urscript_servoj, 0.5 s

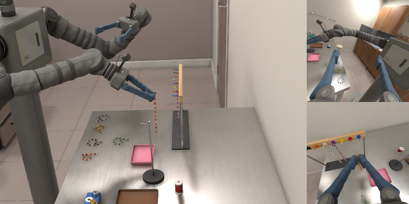R joints 84 45 -85 100 -156 65 40, 739 -190 210, 81 15 -56, 18 -98 0, 5. L joints 43 32 -13 102 -85 104 -69, 452 102 349, -27 -96 -7, -95 26 17, 124. Camera 1223 -1487 871, -31 84 -44, 95 32 -6
servoj([1.4703, 0.7927, -1.4762, 1.7502, -2.7224, 1.1268, 0.7056]) # right
rq_move(245) # right
servoj([0.7423, 0.5525, -0.2345, 1.7791, -1.4791, 1.8235, -1.2054]) # left
rq_move(0) # left

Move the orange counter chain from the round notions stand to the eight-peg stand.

servoj([1.4859, 0.5166, -1.4995, 1.6298, -2.8031, 1.2097, 0.7601]) # right
rq_move(242) # right
servoj([0.7415, 0.5525, -0.2336, 1.7801, -1.4791, 1.8225, -1.2045]) # left
